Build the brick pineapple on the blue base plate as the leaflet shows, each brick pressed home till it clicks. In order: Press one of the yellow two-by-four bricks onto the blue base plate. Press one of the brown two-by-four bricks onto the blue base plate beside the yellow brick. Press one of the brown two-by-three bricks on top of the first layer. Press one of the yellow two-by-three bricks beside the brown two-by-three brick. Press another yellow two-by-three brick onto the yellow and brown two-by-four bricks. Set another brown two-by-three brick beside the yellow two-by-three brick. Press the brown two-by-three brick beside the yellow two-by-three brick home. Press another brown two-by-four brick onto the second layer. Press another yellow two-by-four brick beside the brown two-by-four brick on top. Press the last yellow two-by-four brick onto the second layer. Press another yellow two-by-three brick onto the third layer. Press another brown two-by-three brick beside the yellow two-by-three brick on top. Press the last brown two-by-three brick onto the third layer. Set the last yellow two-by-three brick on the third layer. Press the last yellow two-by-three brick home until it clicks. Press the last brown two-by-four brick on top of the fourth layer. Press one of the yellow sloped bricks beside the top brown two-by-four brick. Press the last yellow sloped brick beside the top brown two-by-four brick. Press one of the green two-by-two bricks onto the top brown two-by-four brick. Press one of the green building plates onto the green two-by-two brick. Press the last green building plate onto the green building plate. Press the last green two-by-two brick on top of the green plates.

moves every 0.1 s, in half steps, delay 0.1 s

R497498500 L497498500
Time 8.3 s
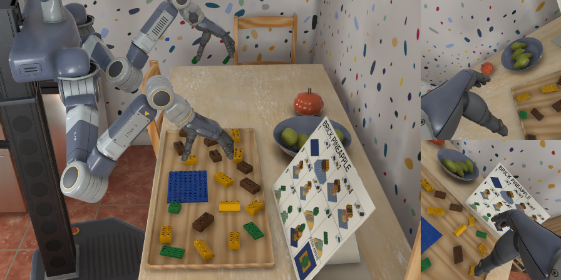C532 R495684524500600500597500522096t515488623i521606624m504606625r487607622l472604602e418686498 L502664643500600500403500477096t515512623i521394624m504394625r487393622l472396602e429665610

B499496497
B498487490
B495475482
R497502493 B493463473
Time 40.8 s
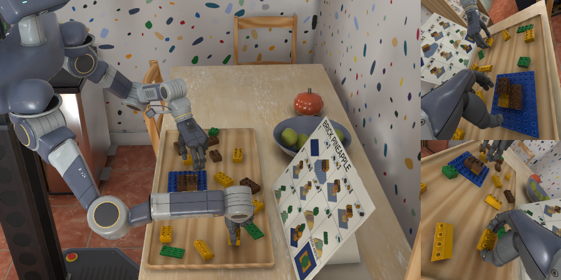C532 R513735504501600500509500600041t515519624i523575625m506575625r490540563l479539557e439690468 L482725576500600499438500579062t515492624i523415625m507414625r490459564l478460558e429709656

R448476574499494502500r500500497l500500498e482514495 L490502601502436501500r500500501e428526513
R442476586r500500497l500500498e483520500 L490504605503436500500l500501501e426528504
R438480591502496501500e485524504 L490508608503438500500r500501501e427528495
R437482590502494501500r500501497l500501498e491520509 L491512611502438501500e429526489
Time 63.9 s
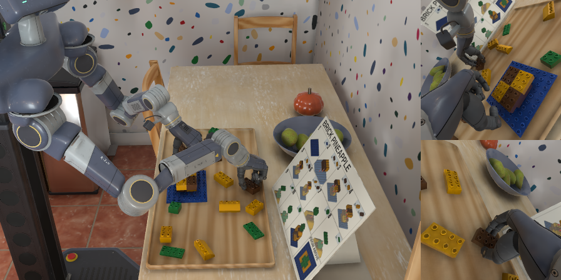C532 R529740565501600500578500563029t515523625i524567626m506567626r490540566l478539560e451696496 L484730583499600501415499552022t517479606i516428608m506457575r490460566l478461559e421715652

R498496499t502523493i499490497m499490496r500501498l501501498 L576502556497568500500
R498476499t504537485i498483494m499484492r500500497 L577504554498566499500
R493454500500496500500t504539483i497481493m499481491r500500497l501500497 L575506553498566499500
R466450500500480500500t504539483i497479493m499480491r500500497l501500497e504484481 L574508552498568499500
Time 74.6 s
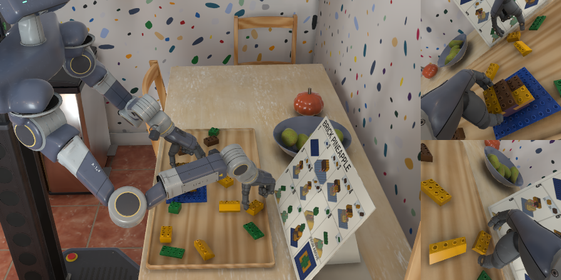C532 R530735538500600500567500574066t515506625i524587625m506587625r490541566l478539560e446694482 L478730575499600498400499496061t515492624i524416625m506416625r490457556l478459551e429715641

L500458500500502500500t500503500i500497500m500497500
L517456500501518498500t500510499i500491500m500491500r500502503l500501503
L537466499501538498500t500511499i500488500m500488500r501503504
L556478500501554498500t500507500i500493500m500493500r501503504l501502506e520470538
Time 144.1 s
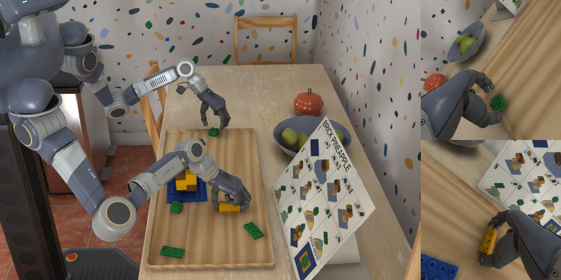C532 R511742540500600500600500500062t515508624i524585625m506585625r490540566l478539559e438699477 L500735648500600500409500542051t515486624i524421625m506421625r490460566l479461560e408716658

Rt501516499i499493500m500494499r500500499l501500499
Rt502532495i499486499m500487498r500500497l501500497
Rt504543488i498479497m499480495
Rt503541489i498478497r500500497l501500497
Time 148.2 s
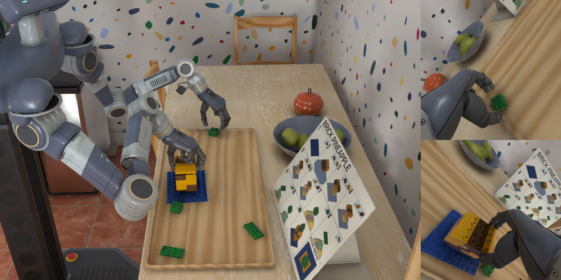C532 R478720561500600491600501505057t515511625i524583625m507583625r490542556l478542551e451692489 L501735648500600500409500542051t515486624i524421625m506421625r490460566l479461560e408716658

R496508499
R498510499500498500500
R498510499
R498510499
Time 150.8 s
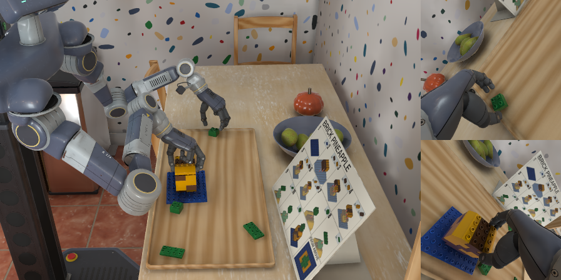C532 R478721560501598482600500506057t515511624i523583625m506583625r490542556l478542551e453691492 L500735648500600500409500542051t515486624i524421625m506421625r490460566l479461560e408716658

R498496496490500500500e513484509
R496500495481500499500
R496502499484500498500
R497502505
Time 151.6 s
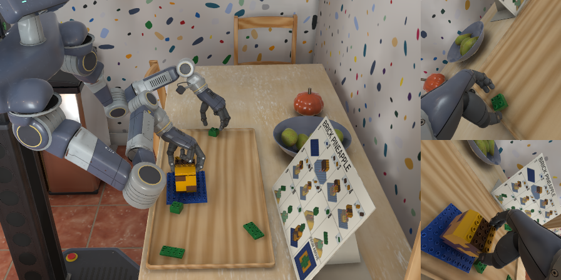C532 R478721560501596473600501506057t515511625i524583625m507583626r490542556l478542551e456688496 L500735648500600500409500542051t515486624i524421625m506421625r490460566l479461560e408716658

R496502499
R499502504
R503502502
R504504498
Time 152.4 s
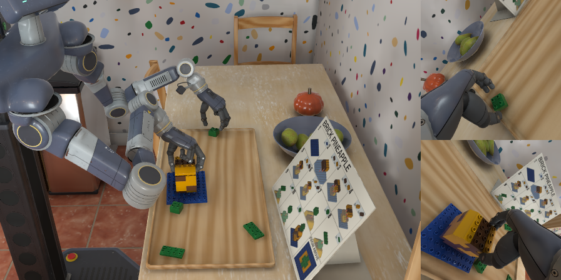C532 R478721560501596473600500505057t515511624i524583625m507583626r490543556l478542551e456688496 L501735648500600500409500542051t515486624i524421625m506421625r490460566l479461560e408716658

R497510500
hold
hold
R497500500
R497494498
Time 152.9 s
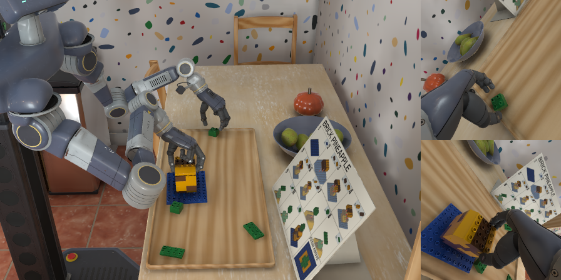C532 R478721560501596473600500505057t514511624i524583625m507583626r490543556l478542551e456688496 L500735648500600500409500542051t515486624i524421625m506421625r490460566l479461560e408716658

R498498496
R498502496498498499500
R497504500
hold
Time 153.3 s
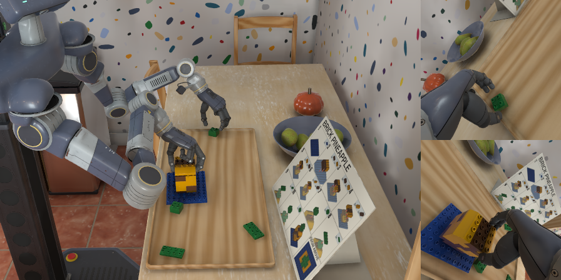C532 R478721560502596473600500506057t516511624i524583625m507583626r490543556l478542551e456688496 L500735648500600500409500542051t515486624i524421625m506421625r490460566l479461560e408716658

R500504500
R503506495
R499506494
R493504495
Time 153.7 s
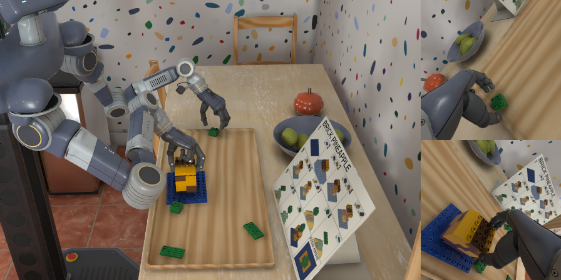C532 R478721560501596473600500506057t516510624i524582625m507582626r490543556l478542551e455688495 L500735648500600500409500542051t515486624i524421625m506421625r490460566l479461560e408716658

R497506500
R499506504
R502506501
R502506497
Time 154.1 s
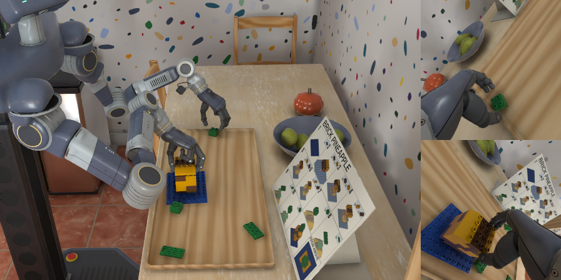C532 R478721560501596473600500506057t515510624i524583625m506583626r490543556l478542551e456689496 L500735648500600500409500542051t515486624i524421625m506421625r490460566l479461560e408716658

R498506496
R493508495
R495510497e501498496
R498512499
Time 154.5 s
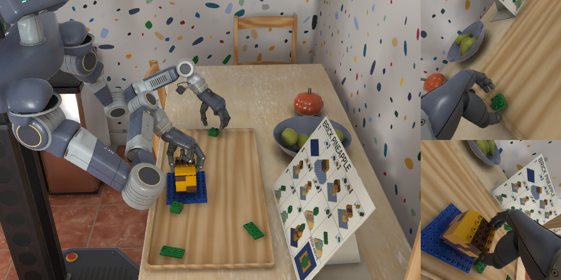C532 R478721560502596473600500506057t515511624i524583625m507583626r490543556l478542551e455689496 L500735648500600500409500542051t515486624i524421625m506421625r490460566l479461560e408716658

hold
hold
hold
R500524497504500501500
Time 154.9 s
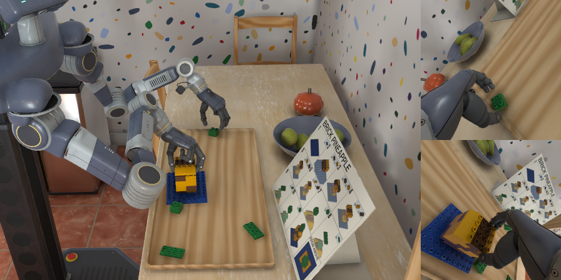C532 R478721560502596473600500506057t515510624i524582625m507583626r490543556l478542551e456688496 L500735648500600500409500542051t515486624i524421625m506421625r490460566l479461560e408716658

R498534496510500502500
R497530498
R497522498
R497510498
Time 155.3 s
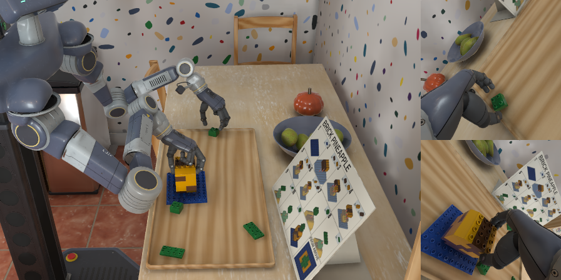C532 R478722560502597478600499505057t513510624i524582625m506582625r490543556l478542551e454690493 L500735648500600500409500542051t515486624i524421625m506421625r490460566l479461560e408716658

R497498498
R497496498
hold
hold
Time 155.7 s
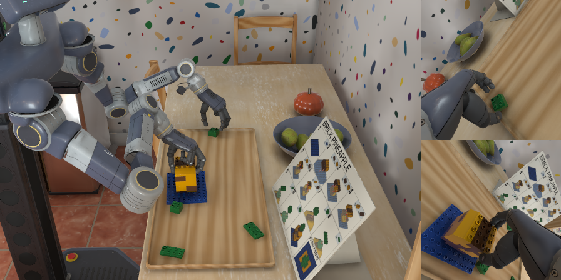C532 R478722560501597477600501506057t515510624i524582625m506582625r490543556l478542551e454690493 L501735648500600500409500542051t515486624i524421625m506421625r490460566l479461560e408716659

hold
hold
R498498499503500500500t501534493i498484498m499485497
R498496499t500512499i499494500m500495499
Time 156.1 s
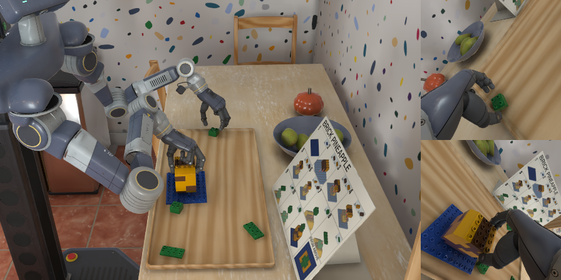C532 R478722560501597478600500506057t515510624i524582625m506582625r490543556l478542551e454690493 L500735648500600500409500542051t515486624i524421625m506421625r490460566l479461560e408716658

R498496499500500500500t500499500i500501500m500501500
R498494499t500498500i500502500m500502500
R498472499t500497500i500503500m500503500
R498450496500498500500t500497500i500504500m500504500e515476503
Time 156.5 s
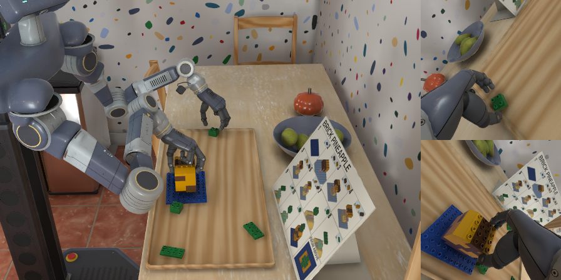C532 R478721560501598478600500506062t515507624i524585625m506585625r490543556l478542551e455689494 L500735648500600500409500542051t515486624i524421625m506421625r490460566l479461560e408716658

R491456479503488502500t500489499i500511500m500511500r500499502l501498502e500480468
R482474453508478506500t500492500i500508500m500508500r500498506l501497504
R476492429513470506500t500496500i500504500m500504500r500499504l500499504
R472510422514464508500t500501500r500499503l500499503
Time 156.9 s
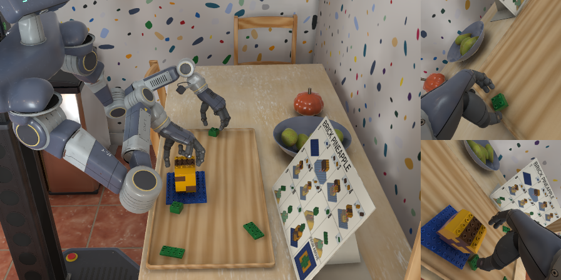C532 R476713555501598481599502515080t515499624i524594626m506594625r490541559l479540553e453687486 L501735648500600500409500542051t515486624i524421625m506421625r490460566l479461560e408716658

R475540431515466506500t500502500r500500502e378534385
R481566450515470503500l500500502e366536408
R487576469513476502500r500500502l500500502e379534439
R493572483513484502500r500500502
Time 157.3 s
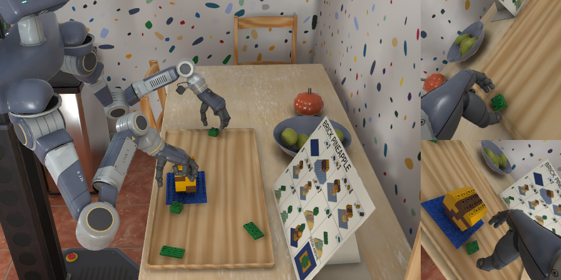C532 R471721541501600492592503539079t515500624i524594626m506594625r490541562l478539556e428694463 L500735648500600500409500542051t515486624i524421625m506421625r490460566l479461560e408716658

R497558490509492501500r500500502l501500502
R499540494507498500500r500500502
R498520499
hold
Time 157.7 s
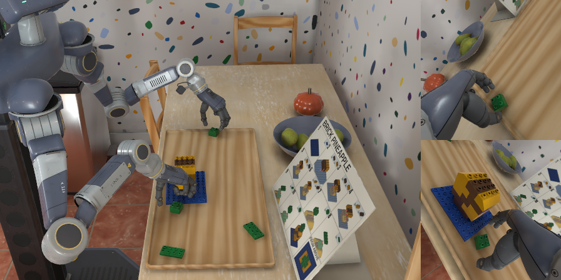C532 R470735539500600500589500546079t515500624i524594626m506594625r490541565l479540559e411699458 L500735648500600500409500542051t515486624i524421625m506421625r490460566l479461560e408716658

hold
Rl500499501
Rt500499500i498501500m499494499
Rt500495500i496506500m499474491
Rt500491500i493509499m499459474
Rt500490499i493509498m500461461
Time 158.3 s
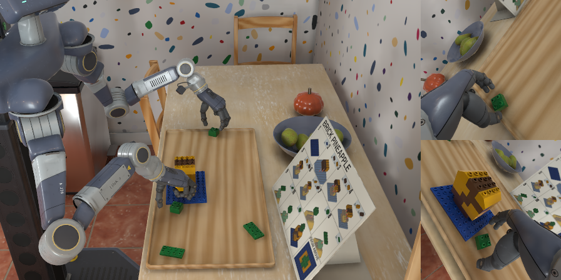C532 R470735539500600500589500546077t515498624i522596626m506583623r490541566l479539560e412699458 L500735648500600500409500542051t515486624i524421625m506421625r490460566l479461560e408716658

Ri497505499m500478463
Ri497503499m500494479
Rm501498493
Ri499500500m501499495
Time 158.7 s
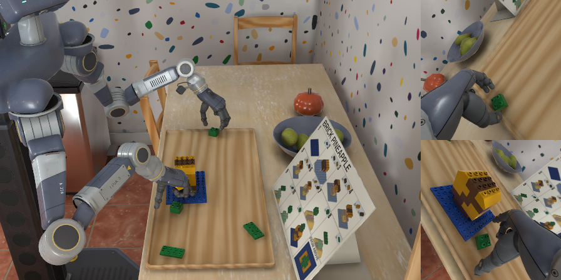C532 R470735539500600500589500546072t515488623i516606624m505545578r490541566l479539560e412699458 L500735648500600500409500542051t515486624i524421625m506421625r490460566l479461560e408716658

R498500499t500503501i500496501
R498500499500506500500t500511501i500489502
R498500499500512500500t500511501i500488501
R500500500t500511500i500487495
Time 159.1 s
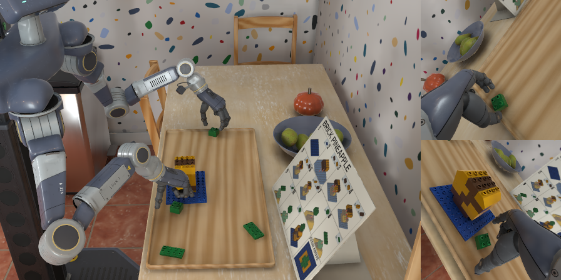C532 R470735539500600500590500545064t515492624i515600625m506544574r490541566l479539560e411700458 L500735648500600500409500542051t515486624i524421625m506421625r490460566l479461560e408716658

R500502500t500509496i500489490
R500502500t500511489i501487483
R500502500t501512483i501489487
Rt501509486i501490493
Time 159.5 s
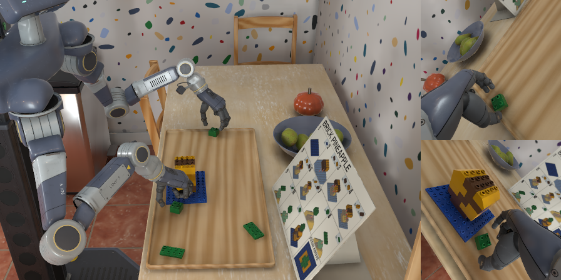C532 R471735539500600500591500541036t515510617i516579611m506544574r490541566l479539560e411701459 L500735648500600500409500542051t515486624i524421625m506421625r490460566l479461560e408716658

R500502500t501510492i500497498
Rt500503498i500497500
Rt500504499i500499500
R500500500t500504499i501495499m500500499l500501499
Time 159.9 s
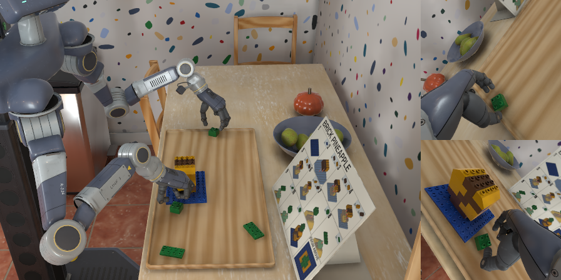C532 R471736539500600500591500541024t516520607i517573607m506544574r490541566l479539560e411701459 L500735648500600500409500542051t515486624i524421625m506421625r490460566l479461560e408716658

R500502500t500501500i500499500m499500500
Rt501503499i501495498m500500499
R500504500t501500501i500502501m500500501l500500501
R500522500
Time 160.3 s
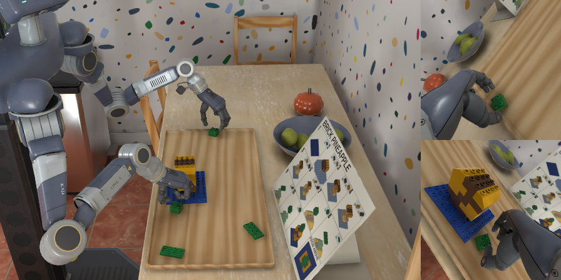C532 R471736539500600500591500542019t517522606i517569607m506544574r490541566l478539559e412701460 L500735648500600500409500542051t515486624i524421625m506421625r490460566l479461560e408716658

R497536500
R497526500
R498508499
hold
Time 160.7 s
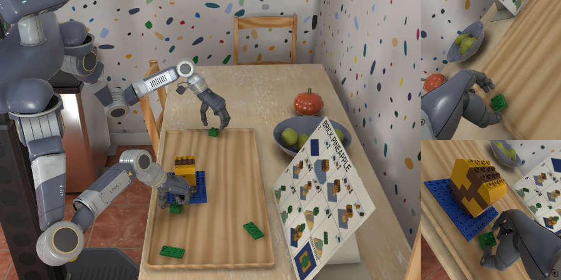C532 R471742539500600500591500542020t517522607i517572608m506544574r490541566l478539560e409702460 L500735648500600500409500542051t515486624i524421625m506421625r490460566l479461560e408716658

R498500499
Rt500505500i500496500
Ri500495500
R498500499i500495500
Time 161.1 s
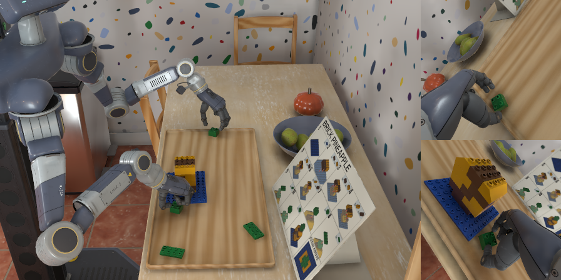C532 R471742539500600500591500542015t517526607i517569608m506544574r490541566l478539560e409702460 L500735648500600500409500542051t515486624i524421625m506421625r490460566l479461560e408716658

Rt500498500i500499500
Rt500500499i501497499m500500499l501500499
Rt500502498i501496498m500500497r500500498l501500497
Rr500500497
Rt500504499i500496499m500500497r500500497l500500497
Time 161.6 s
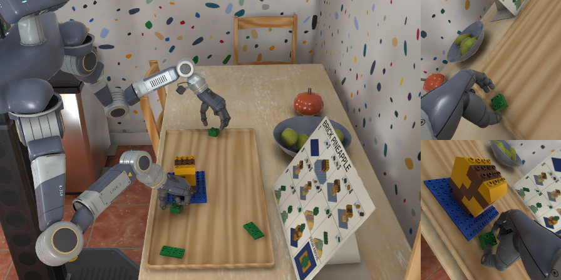C532 R471742539500600500591500542015t517525606i518567608m506544572r490541564l479539558e409702460 L500735648500600500409500542051t515486624i524421625m506421625r490460566l479461560e408716658

R499496502t500504499i500495499m500500497r500500497l500500498
R499478502t500505498i501494498m500500497r500500497l500500498
R497454500t500506498i501494498m500500497r500500497l501501498
R498436503500494500500e536476494
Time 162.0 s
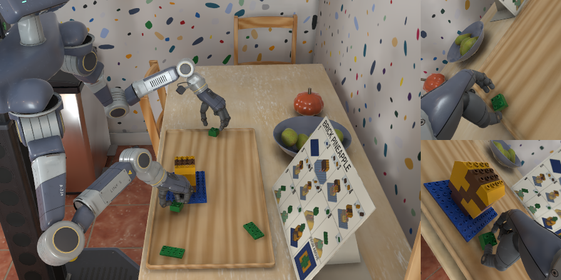C532 R471739539500600500591500541015t517525607i517567608m506544569r490541561l479540555e410702460 L500735648500600500409500542051t515486624i524421625m506421625r490460566l479461560e408716658

R500426510500488500500i501493498m500500497r500501497l500501498e549468493
R506416523500482500500e568462501
R510410539500478500500m500500497l500500498e584454513
R512420560500472500500r499501498l500501498e595452528
